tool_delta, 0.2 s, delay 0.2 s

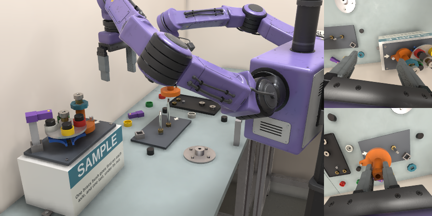R 25 441 1264, 1 100 0, -48 0 -88, 25. L -132 330 1009, 0 100 0, -66 0 -76, 94. Base. Camera 653, -1 41 91, 100 1 0

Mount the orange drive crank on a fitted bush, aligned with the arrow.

R493503509499499496490 L501499500 B500500500
